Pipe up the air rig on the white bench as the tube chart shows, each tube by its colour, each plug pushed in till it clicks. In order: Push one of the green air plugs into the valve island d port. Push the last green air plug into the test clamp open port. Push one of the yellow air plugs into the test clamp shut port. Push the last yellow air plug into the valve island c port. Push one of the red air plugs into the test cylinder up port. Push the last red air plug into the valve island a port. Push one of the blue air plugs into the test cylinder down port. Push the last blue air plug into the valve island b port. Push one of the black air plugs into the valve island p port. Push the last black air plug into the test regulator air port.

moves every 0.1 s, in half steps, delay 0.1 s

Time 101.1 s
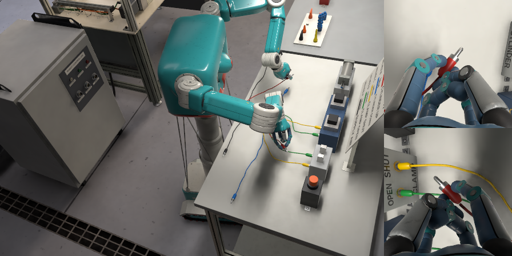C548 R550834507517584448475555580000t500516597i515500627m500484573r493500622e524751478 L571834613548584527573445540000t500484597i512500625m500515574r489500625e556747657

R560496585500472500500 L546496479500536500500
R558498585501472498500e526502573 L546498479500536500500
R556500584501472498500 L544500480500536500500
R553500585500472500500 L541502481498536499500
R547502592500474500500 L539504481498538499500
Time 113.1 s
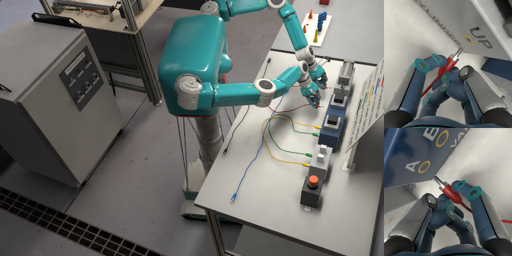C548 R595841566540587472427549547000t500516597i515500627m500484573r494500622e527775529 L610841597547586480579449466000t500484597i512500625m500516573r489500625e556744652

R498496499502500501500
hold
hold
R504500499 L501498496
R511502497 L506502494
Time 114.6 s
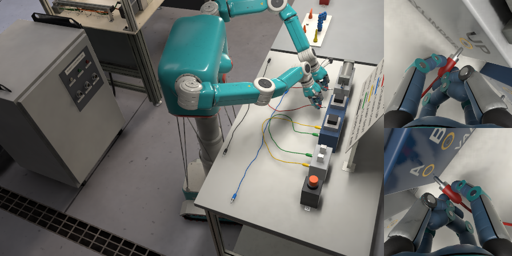C548 R597842566540588473427548548000t500516597i515500627m500484573r494500622e526775531 L611843596546587481580450466000t500484597i512500625m500516573r489500625e556745649

R483496507 L483496507
R485496508 L484496505
R488496505 L488496505
R491496503499502502500 L491498503
R493498502
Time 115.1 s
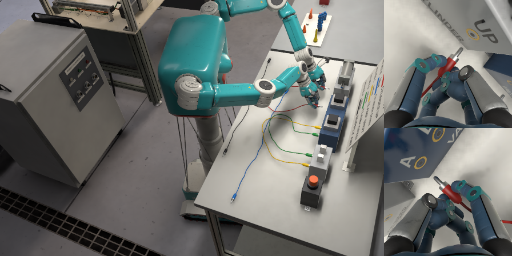C548 R594842567540588473427548548000t500516597i515500627m500484573r494500622e526776530 L608842597546587481580450466000t500484597i512500625m500516573r489500625e556744652

R498498501500500500500
R498496499
hold
hold
R505496497 L505494497
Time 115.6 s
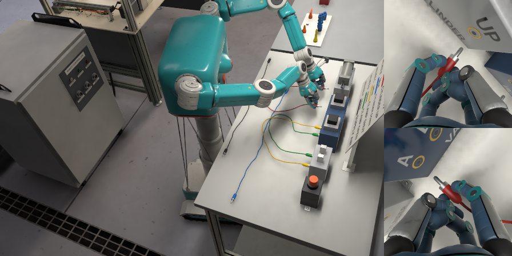C548 R593842567539588473427548548000t500516597i515500627m500484573r494500622e526776530 L608843598546587481580450466000t500484597i512500625m500516573r489500625e556745652

R515496492 L512494495500502500500
R522496490 L519494493
R522496488 L523494492
R514496494 L517494493
R505496497 L510496495
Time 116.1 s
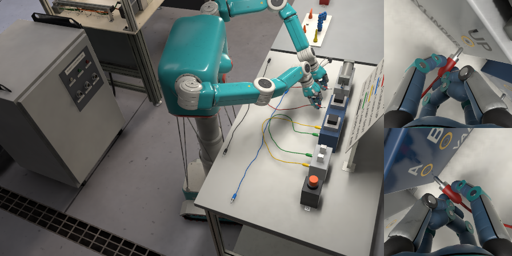C548 R598842565539588473427548548000t500516597i515500627m500484573r494500622e526775533 L612842596545587480580450465000t500484597i512500625m500516573r489500625e556745649

R500496500
L500496500
hold
hold
R496496501 L495496503
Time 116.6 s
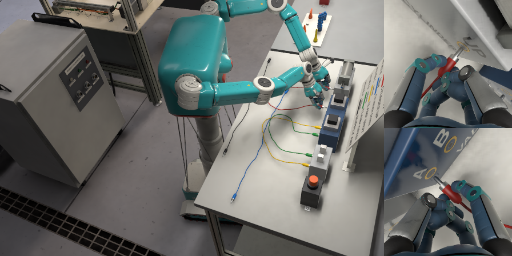C548 R599842565539588473427548548000t500516597i515500627m500484573r494500622e526775533 L613842595545587480580451465000t500484597i512500625m500516573r489500625e556746648

R491496503 L491496503e500494500
R486498504 L488496505e499492502
R484498505 L484496505e500494508
R484498505 L483498509e500494508
R485496508 L485498508
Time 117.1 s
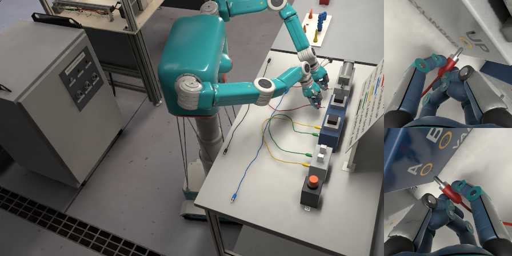C548 R596842566540588473427548548000t500516597i515500627m500484573r494500622e526775531 L611842596545587480580450465000t500484597i512500625m500516573r489500625e556744650

R486496504 L488498505
R491494503 L491494503
hold
hold
R498498499 L498498499
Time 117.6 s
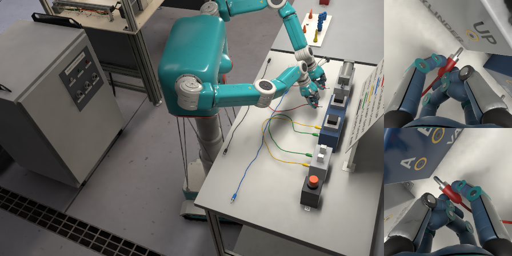C548 R594842567540588473427548548000t500516597i515500627m500484573r494500622e526776530 L609842598545587480580450465000t500484597i512500625m500516573r489500625e556743651

hold
hold
R498496501
R502496499 L501496498
R509496497 L507496496
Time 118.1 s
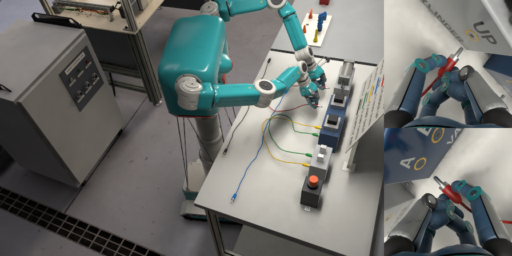C548 R594842567539588473427548548000t500516597i515500627m500484573r494500622e526776530 L609842598545587480580450465000t500484597i512500625m500516573r489500625e556743651

R515496492501498498500 L514498494
R520496489 L517498493
R520496489 L515498492501498498500
R509496497 L511496493
R502496501498500499500 L505496497
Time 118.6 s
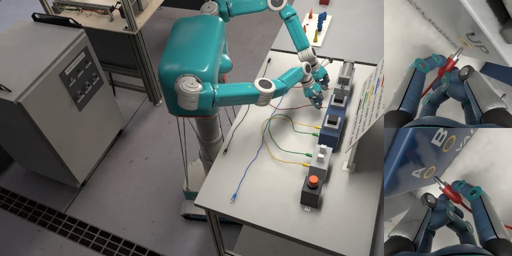C548 R599842565540588473427548548000t500516597i515500627m500484573r494500622e526775532 L613842596546587481580450466000t500484597i512500625m500516573r489500625e556745647

hold
R498498499
L498498499
hold
hold
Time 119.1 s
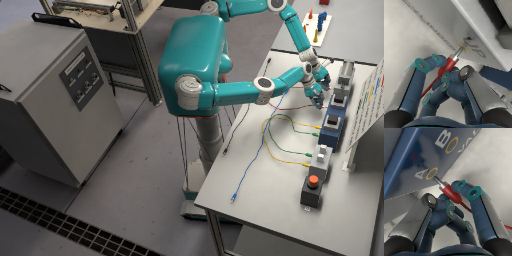C548 R599842565540587472427549547000t500516597i515500627m500484573r494500622e526775533 L613842595546587481580450466000t500484597i512500625m500516573r489500625e556745647

R496496501 L495496503
R491496503 L491496503
R486496504 L488496505
R483498507 L483496507
R483498507 L483496507
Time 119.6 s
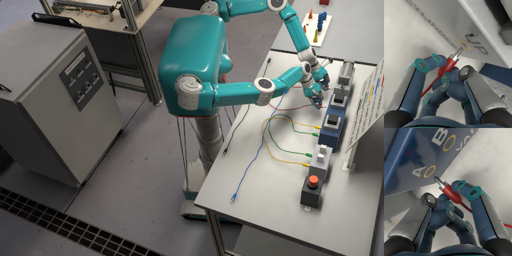C548 R597842565540587472427549547000t500516597i515500627m500484573r494500622e526776531 L612842596546587481580450466000t500484597i512500625m500516573r489500625e556744649

R483496507 L486496506
R486496504 L488496505
R491496503 L491498503
L495498503
hold
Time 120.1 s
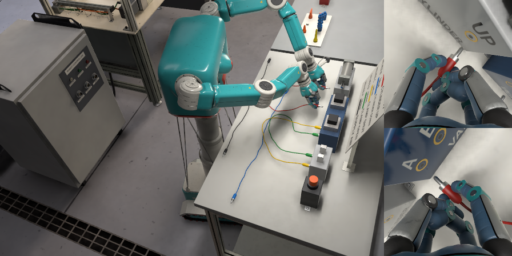C548 R594842567540587472427549547000t500516597i515500627m500484573r494500622e526776529 L609842597546587481580450466000t500484597i512500625m500516573r489500625e556744651

L498496501
hold
R496498499 L496496499
R493498496500502500500 L493498496500502500500 B502500503
R486498491 L488498492 B505500508
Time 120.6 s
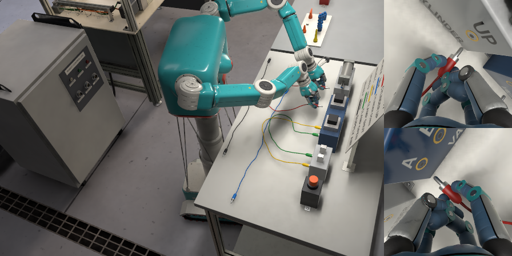C548 R594842567540587472427549547000t500516597i515500627m500484573r494500622e527776529 L608842597546587481580450466000t500484597i512500625m500516573r489500625e557743651

R483498493 L486498491500502500500 B507500514
R481498494500502500500 L483496495500502500500 B509501518
R480496496 L483494495 B509501516
R485496489500504500500 L489496488500504500500 B506502510
R491496483500504500500 L495498482
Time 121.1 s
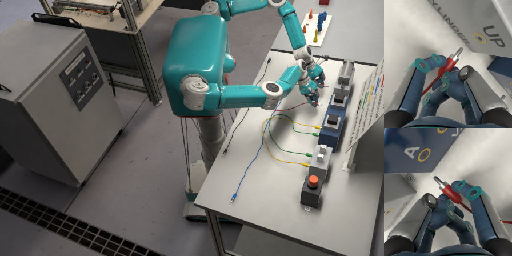C548 R595842570541587474425549545000t500516597i515500627m500484573r494500622e534777525 L608842601547587482581450468000t500484597i512500625m500516573r489500625e557743654

R493496483500504500500 L497496482500504500500
R495496488500504500500 L500496485498504499500
R500498494 L501498490
hold
R499498498 L498496499
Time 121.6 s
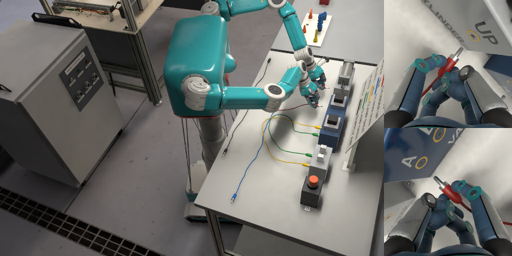C548 R595842567540587473427549547000t500516597i515500627m500484573r494500622e535777523 L609842598546587480580450466000t500484597i512500625m500516573r489500625e557744652

R496496499
hold
L500496500
hold
B500500500
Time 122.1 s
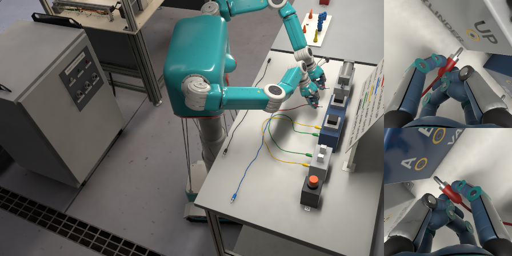C548 R594842567540587473427549547000t500516597i515500627m500484573r494500622e535777523 L608842598546587480580450466000t500484597i512500625m500516573r489500625e557744652

hold
R503496497 L502498499
R512496493 L510498495
R519498491 L515498492
R521498492500502500500 L517496491
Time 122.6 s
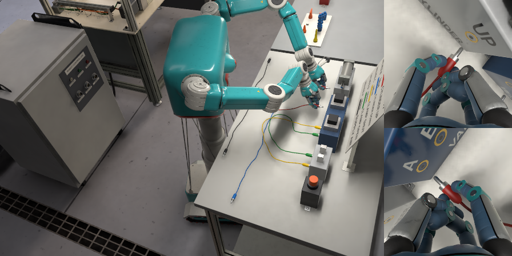C548 R596842566540587473427549547000t500516597i515500627m500484573r494500622e535777523 L610842597546587480580450466000t500484597i512500625m500516573r489500625e557744650

R517496493 L513496491
R512496495 L510496495
R509496497 L507496496
R507496496 L507498496
R507496496 L507498496
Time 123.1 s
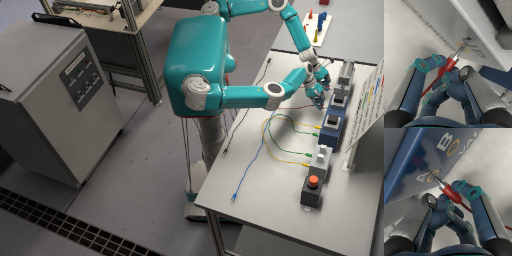C548 R601842564540587472427549548000t500516597i515500627m500484573r494500622e535776525 L614842595546587480580450466000t500484597i512500625m500516573r489500625e557745647

R507496496 L507496498
R505496497 L502496499
hold
R501498498
hold
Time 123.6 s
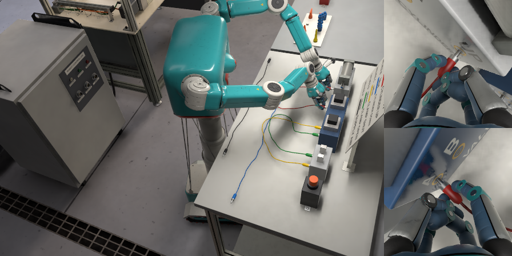C548 R602842564540587472427549548000t500516597i516500627m500484573r494500622e535776526 L615842595546587480580450466000t500484597i512500625m500516573r489500625e557746647

L502496499
R504498495 L505496497
R508500494 L508498494
R508500494 L508498494
hold
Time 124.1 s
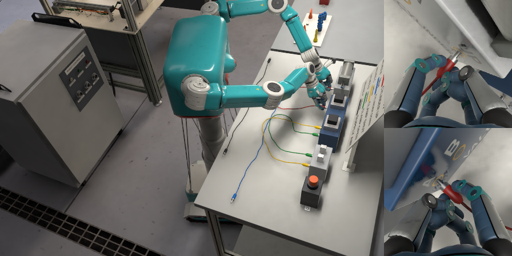C548 R603842563540587472427549548000t500516597i516500627m500484573r495500622e534776526 L616842594546587480580450466000t500484597i511500625m500516573r489500625e557747646

L502496499
hold
Li505500500r494500500
Li508500500r492500500
Li508500500r492500500
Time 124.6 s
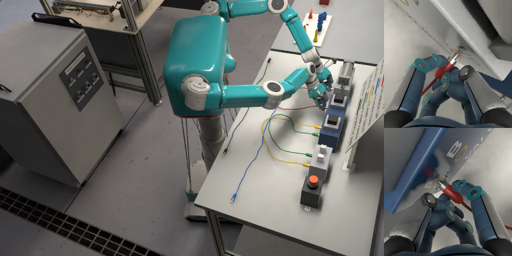C548 R603842563540587472427549548000t500516597i516500627m500484573r495500621e534776526 L616842594546587480580450466000t500484597i513500624m500516573r487500624e557747646

Li509500500r492500500
Li504500499m500501506r496500499
Li501500499r499500499
hold
hold
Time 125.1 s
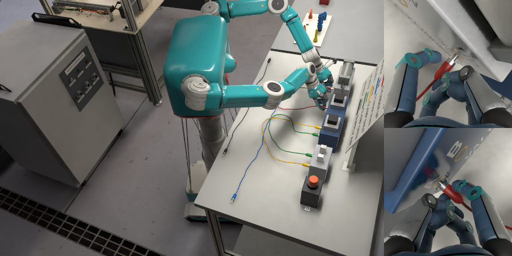C548 R603842563540587472427548548000t500516597i516500627m500484573r495500621e534776526 L616842594546586480580450466000t500484597i520500624m500516573r480500623e557747646

hold
Lt500493488
hold
hold
Ri508500499r492500500
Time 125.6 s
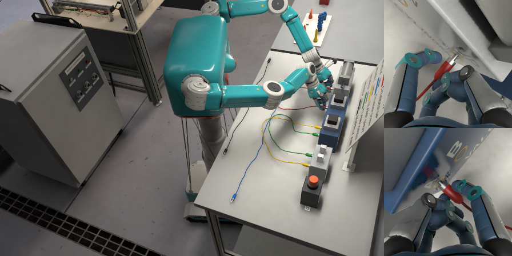C548 R603842563540587472427548548000t500516597i516500627m500484572r495500621e534776526 L616842594546587480580450466000t500484597i520500623m500516573r480500623e557747646

hold
Ri508500499r492500500
Ri508500499r492500500
Ri500500498r490500502
Ri497500497r492500502
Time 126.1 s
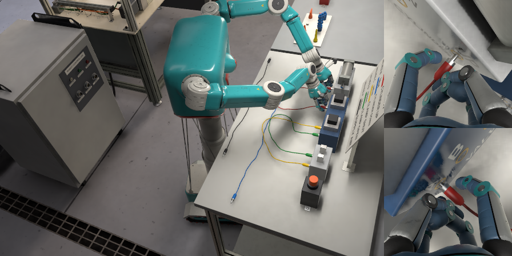C548 R603842563540587472427549548000t500516597i525500626m500484573r486500621e534776526 L616842594546587480580450466000t500484597i520500623m500516573r480500623e557747646

Ri495500498r495500502
hold
hold
R484498504499490498500 L488498507499502498500
R473500506498482493500 L476500511499504496500
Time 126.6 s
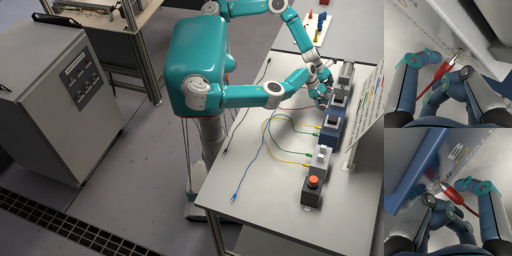C548 R603842563540587473427549547000t500516597i520500623m500484572r480500623e535777524 L616842594546586480580450466000t500484597i520500623m500516573r480500623e557746647

R467500507497480491500 L471502514498504493500
R469500507497482491500 L473500513498502493500e499496523
R479500506499488496500 L483498507
L493496502498500499500
hold
